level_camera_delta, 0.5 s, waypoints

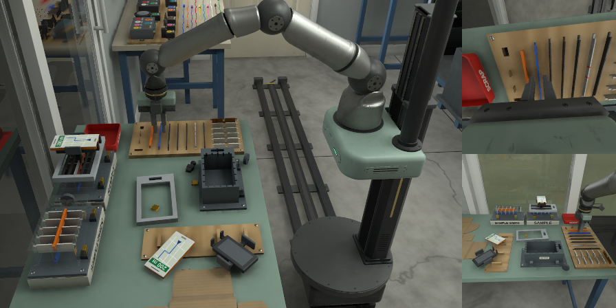R -218 779 1221, 0 100 0, 100 0 7, 16. Base. Camera 1674, 1 58 81, 100 -1 0

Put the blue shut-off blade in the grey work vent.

R500520500499499500500 B500500500
